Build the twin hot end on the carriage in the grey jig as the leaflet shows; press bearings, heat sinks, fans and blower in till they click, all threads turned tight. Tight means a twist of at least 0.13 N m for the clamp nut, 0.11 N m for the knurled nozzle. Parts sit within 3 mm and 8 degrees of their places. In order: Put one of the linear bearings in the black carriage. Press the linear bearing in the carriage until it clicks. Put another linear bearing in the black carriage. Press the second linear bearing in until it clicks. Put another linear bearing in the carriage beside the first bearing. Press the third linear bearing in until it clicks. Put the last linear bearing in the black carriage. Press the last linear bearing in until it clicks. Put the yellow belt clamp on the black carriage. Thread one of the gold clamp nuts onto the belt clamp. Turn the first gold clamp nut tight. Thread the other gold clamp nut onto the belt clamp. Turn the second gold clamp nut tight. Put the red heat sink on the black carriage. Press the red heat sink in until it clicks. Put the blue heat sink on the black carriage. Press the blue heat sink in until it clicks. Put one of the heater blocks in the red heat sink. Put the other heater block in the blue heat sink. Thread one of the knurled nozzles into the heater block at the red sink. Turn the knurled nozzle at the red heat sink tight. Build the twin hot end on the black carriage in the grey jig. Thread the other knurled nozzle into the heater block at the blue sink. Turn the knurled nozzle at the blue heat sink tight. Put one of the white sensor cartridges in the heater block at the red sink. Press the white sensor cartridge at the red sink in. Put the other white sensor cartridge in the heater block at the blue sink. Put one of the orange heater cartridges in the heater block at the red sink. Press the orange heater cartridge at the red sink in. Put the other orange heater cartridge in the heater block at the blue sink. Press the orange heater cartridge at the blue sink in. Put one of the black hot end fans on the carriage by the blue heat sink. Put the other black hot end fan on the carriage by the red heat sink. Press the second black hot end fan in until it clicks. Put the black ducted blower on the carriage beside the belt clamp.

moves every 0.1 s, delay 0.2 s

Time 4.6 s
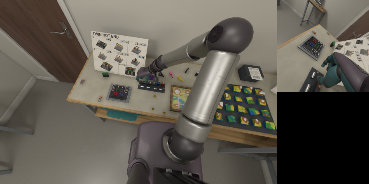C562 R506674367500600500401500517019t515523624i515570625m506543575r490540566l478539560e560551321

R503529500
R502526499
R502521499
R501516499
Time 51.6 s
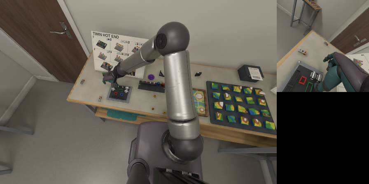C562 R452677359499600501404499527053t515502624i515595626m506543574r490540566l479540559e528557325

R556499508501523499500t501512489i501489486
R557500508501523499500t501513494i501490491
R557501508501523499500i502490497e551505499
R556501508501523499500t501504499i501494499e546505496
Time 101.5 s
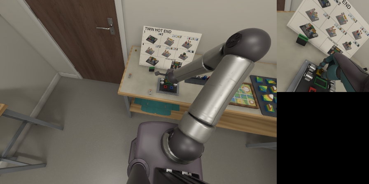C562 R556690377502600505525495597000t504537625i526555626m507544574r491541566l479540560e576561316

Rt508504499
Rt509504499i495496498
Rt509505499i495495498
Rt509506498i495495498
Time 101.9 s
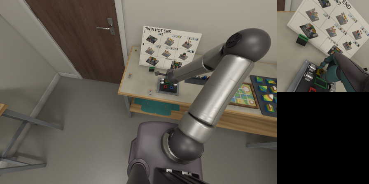C562 R556690377502600505525495597000t506535625i522557626m507544574r491541566l479540560e576561316

Rt508507498
Rt505500500i498500500
Rt503497500i499502500
Rt502495500i500504500
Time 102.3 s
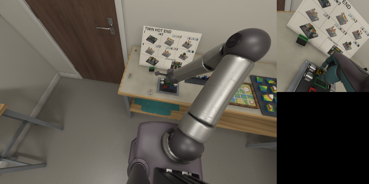C562 R556690377502600505525495597004t513533625i516560626m507544574r491541566l479540560e576561316

Rt499496500i501503500
Rt493499500i506501500
Rt488503500i511498500
Rt487506500i512494500
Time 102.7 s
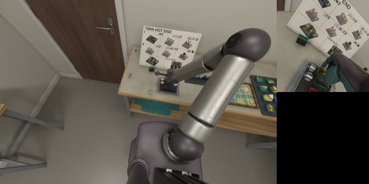C562 R556690377502600505525495597009t516529625i515563627m507544574r491541566l479540560e576561316

Rt492507500i507494500
Rt499508499i501493499
Rt505509499i496492498
Rt507508499i495492498
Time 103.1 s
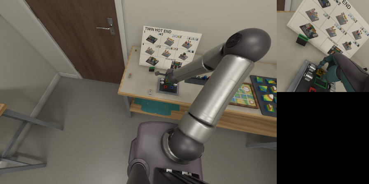C562 R556690377502600505525495597006t503531626i527560627m507544574r491541566l479540560e576561316

Rt506504500i496495499
Rt506503500i497496499
Rt507503499i497496498
Rt508503499i496496498
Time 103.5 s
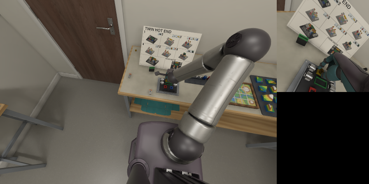C562 R556690377502600505525495597000t504537625i525555627m507544574r491541566l479540560e576561316

Rt509503499i495496498
Rt509504499i495496498
Rt509505499i495495498
Rt508506498
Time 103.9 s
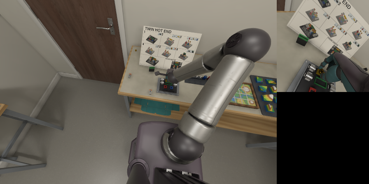C562 R556690377502600505525495597001t507535625i521558627m507544574r491541566l479540560e576561316

Rt507507498
Rt503498500i499501500
Rt502496500i499504500
Rt501495500
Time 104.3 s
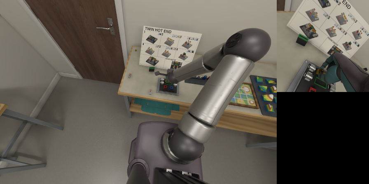C562 R556690377502600505525495597004t514533625i515560627m507544574r491541566l479540560e576561316

Rt496497500i504502500
Rt490501500i509499500
Rt487505500i513496500
Rt490508500i510494500
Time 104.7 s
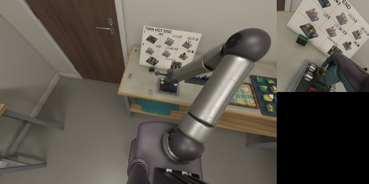C562 R556690377502600505525495597010t515528625i516563627m507544574r491541566l479540560e576561316

Rt496508499i504493499
Rt503508499i498492498
Rt506508499i495492498
Rt507504500
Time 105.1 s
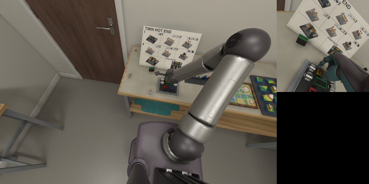C562 R556690377502600505525495597004t502533626i528559627m507544574r491541566l479540560e576561316

Ri496496499
Rt507503500
Rt508503499i496496498
Rt509503499i496496498
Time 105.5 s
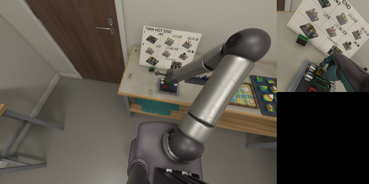C562 R556690377502600505525495597000t504537625i525555626m507544574r491541566l479540560e576561316

Rt509504499i495496498
Rt509505498i495495498
Rt509506498i496494498
hold
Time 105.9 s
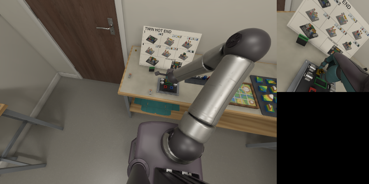C562 R556690377502600505525495597002t508534625i521558627m507544574r491541566l479540560e576561316

Rt504499500i498500500
Rt503497500i499503500
Rt502495500i499504500
Rt498497500i502503500
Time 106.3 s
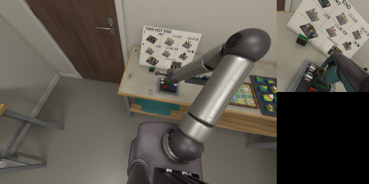C562 R556690377502600505525495597005t514532625i516560627m507544574r491541566l479540560e576561316

Rt492499500i507501500
Rt487504500i511497500
Rt487506500i511494500
Rt493507500i506493499
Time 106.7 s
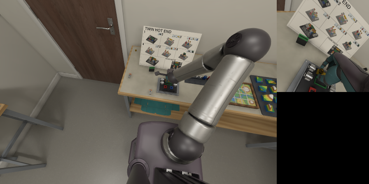C562 R556690377502600505525495597011t513528625i518564627m507544574r491541566l479540560e576561316

Rt500508500i500492499
Rt506509499i496492498
Rt507508499i495493498
Rt507504500i497496499
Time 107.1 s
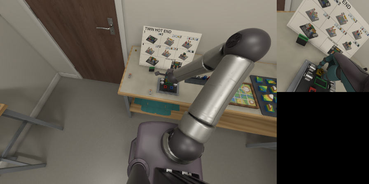C562 R556690377502600505525495597000t502535625i528556626m507544574r491541566l479540560e576561316

Ri497496499
Rt508503499i497496498
Rt508503499i496496498
Rt509504498i495496498
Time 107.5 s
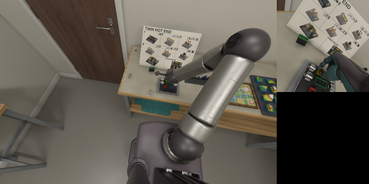C562 R556690377502600505525495597000t504537625i525555626m507544574r491541566l479540560e576561316

Rt509504498i495496498
Rt509505498i495495498
Rt508506498
hold
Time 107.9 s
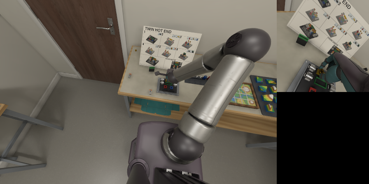C562 R556690377502600505525495597003t509534625i520559627m507544574r491541566l479540560e576561316

Rt503498500i499502500
Rt502495500i499504500
Rt500495500i500504500
Rt494498500i505502500
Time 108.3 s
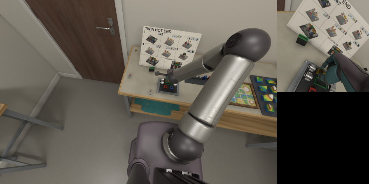C562 R556690377502600505525495597005t515532625i516560627m507544574r491541566l479540560e576561316

Rt489502500i510498500
Rt486506500i512495500
Rt491507500i509493500
Rt498508500i503493499
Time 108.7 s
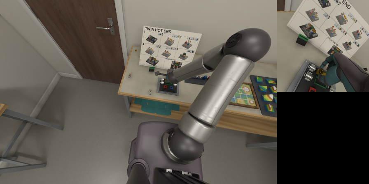C562 R556690377502600505525495597010t510529625i520563627m507544574r491541566l479540560e576561316

Rt504508500i497492499
Rt507508499i495492498
Rt507504500i496495499
hold
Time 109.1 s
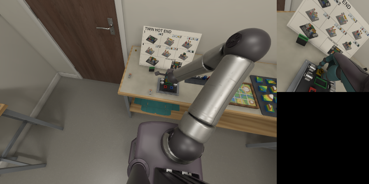C562 R556690377502600505525495597000t503537625i527555626m507544574r491541566l479540560e576561316

Rt507503499i497496498
R500500499t508503499i496497498
Rt509503499i495497498
Rt509504499i494496498
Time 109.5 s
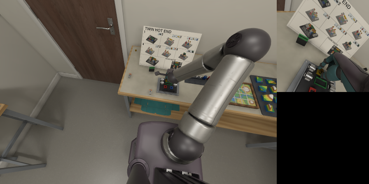C562 R556690377502600505525495597000t505536625i525555627m507544574r491541566l479540560e576561316

Rt509505498i495495498
Rt508506498i496494498
Rt507507498
Rt504499500i499501500
